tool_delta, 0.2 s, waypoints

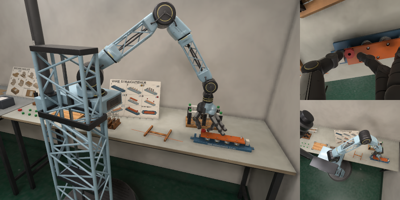R 355 569 1010, 1 100 0, 85 -1 -52, 34, tips 0 -30 176, 30 119 162, 0 28 178, -30 119 162. Base. Camera 653, 1 36 93, 100 -2 0

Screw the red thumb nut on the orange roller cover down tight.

R500500500500500447501t500500500i500503497m500501500r500506494 B500500500
